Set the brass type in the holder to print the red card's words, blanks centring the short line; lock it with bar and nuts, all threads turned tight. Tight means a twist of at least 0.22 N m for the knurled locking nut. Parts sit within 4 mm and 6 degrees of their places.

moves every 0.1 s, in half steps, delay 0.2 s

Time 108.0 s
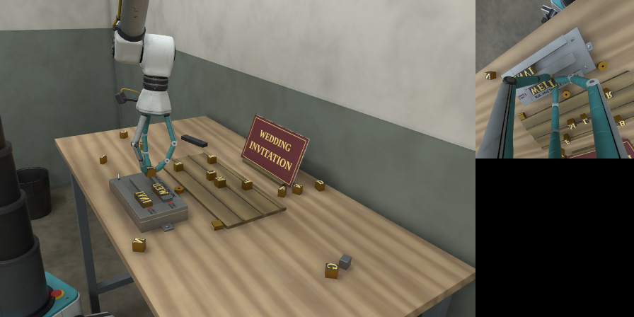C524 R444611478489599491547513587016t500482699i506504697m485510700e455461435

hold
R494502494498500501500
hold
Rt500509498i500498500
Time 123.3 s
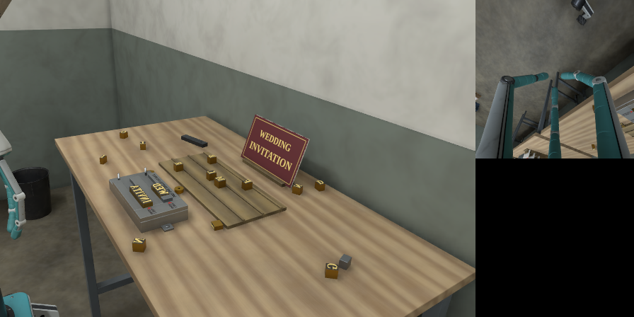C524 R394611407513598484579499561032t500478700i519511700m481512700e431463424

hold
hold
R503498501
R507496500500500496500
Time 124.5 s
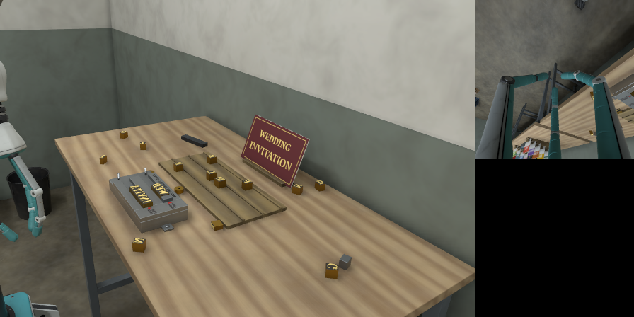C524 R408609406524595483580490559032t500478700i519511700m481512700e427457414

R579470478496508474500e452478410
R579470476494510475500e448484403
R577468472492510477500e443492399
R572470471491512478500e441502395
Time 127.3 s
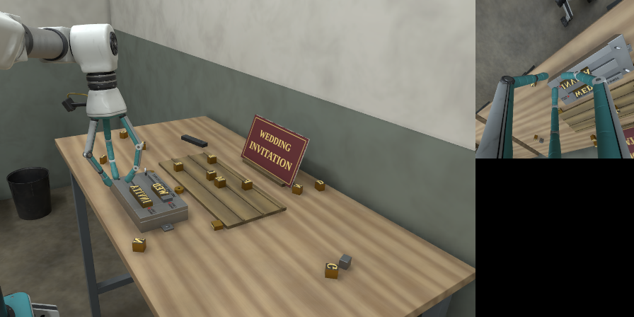C524 R435602452507600494554502584032t500478700i519511700m481512700e406512370

R485468562505472508500
R487472551506476506500e519500523
R490476540505480504500
R490482530502484503500
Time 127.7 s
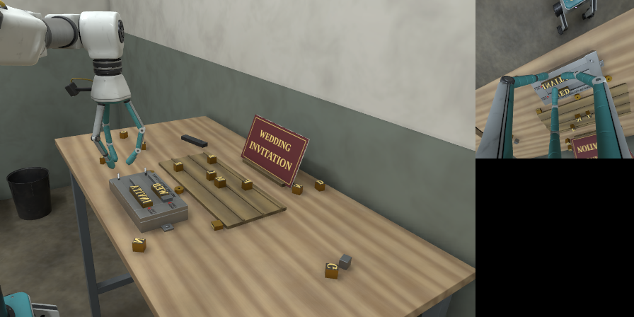C524 R433597465502600498538501593032t500478700i519511700m481512700e412515377

R493488519
R495492510
hold
hold
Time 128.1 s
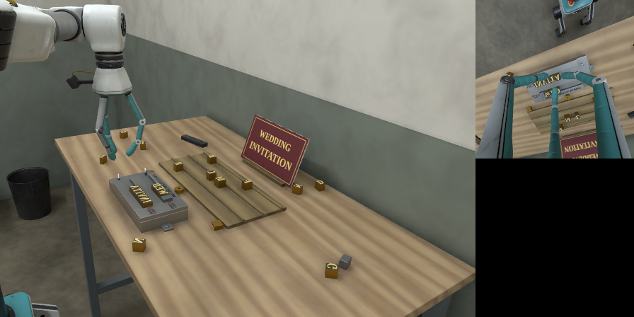C524 R431595469500600500530500595032t500478700i519511700m481512700e414515380

hold
R495500522t500499500i501501500m499500500
R493506545
R491512579
R490518604
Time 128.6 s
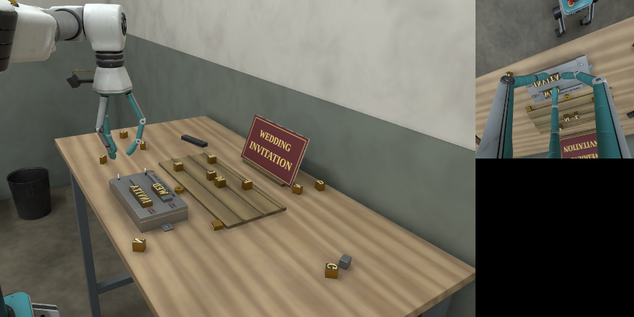C524 R432594470500600500530500595032t500478700i520511700m480512700e415516381

R487522629
R486524646
R484526657502500499500e536558643
R485526663
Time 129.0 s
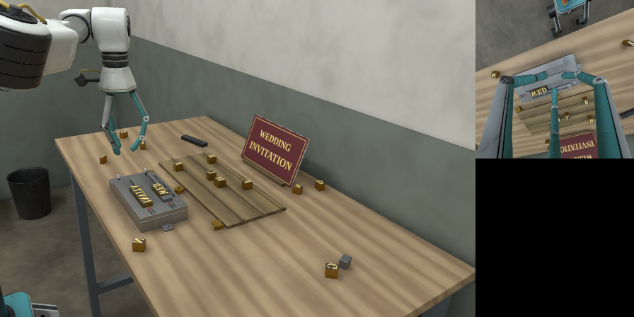C524 R431597484500600500530501595034t500477700i520512700m480512700e420524394

R485526663
R485526663
R484528662
R484528662
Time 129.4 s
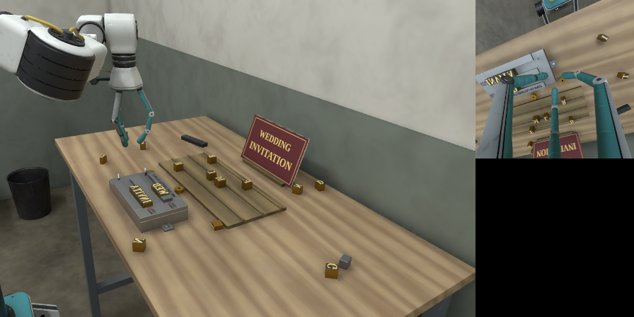C524 R429602509500600500530500595034t500477700i520512700m480512700e426534418

R484528662
R484528662
R487530658
R487536651
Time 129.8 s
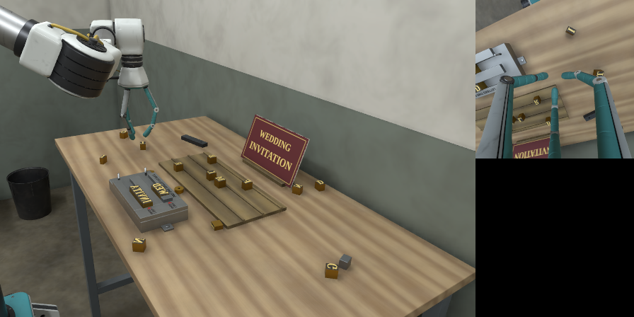C524 R427607535499600499530501595034t500477700i520512700m480512700e425539444

R487546629e460498623
R488552605
R492554569
R495550541
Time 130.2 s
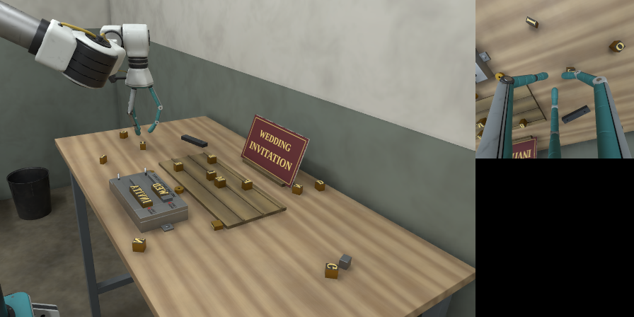C524 R425614562499600499530501595034t500477700i520512700m480512700e418539472

R497534518
R497518507
hold
hold
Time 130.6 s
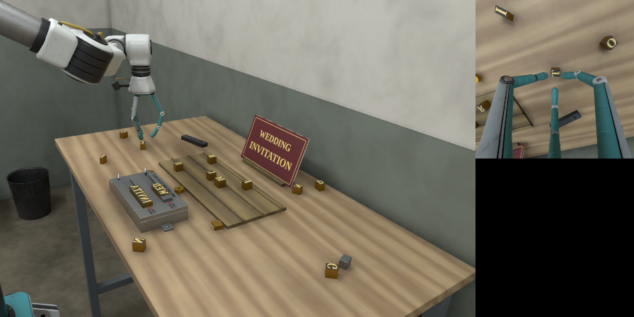C524 R425621569500600500530500595034t500477700i520512700m480512700e414541477

hold
hold
hold
R500508500500498500500
R500520500
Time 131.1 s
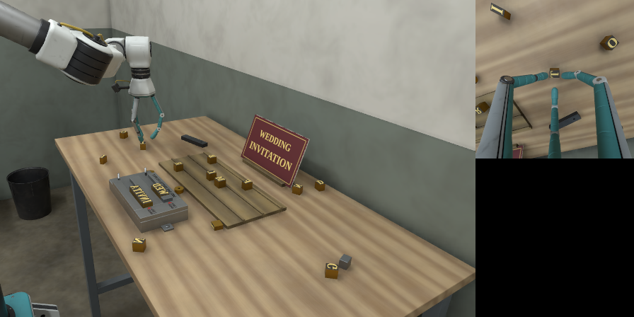C524 R424622569500600500530500595034t500477700i520512700m480512700e414541478

R500528500
R498530501
R498522501
R498516501t500504500i497498500m503498500
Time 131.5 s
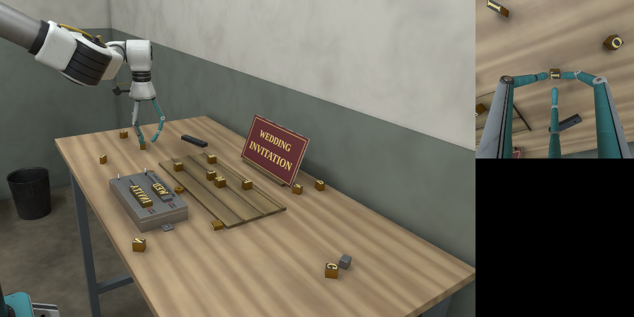C524 R425625569500600500529500596034t500477700i520512700m480512700e413542478

Rt500509500i493496500m508495500
R496504500t500513500i489494500m511494500
R496500500t500502499i498499499m502499499
Rt500504497i494494496m503498497
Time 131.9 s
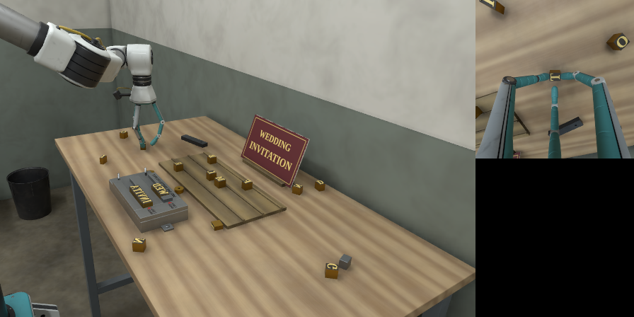C524 R425628569500600500529500596025t500482700i517511700m485509700e412543478

Rt500506497i491491495m504497497
R498494501t500507498i492492497
R497474499t500508498i492491497m504498499
R498448497500496500500
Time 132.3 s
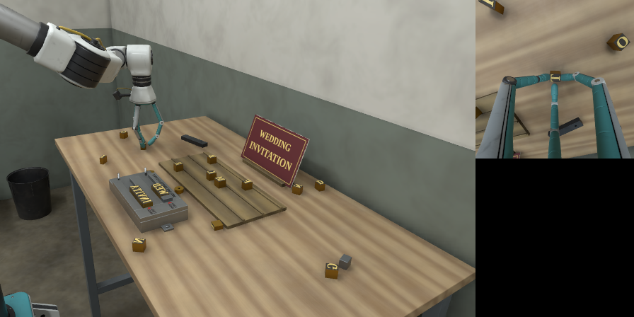C524 R425628569500600500529500596018t500483699i515511699m491504697e412543478

R500418481501476497500
R503400456502450496500i493490497
R507410410501424494500e566458399
R511434368500408493500e570460361
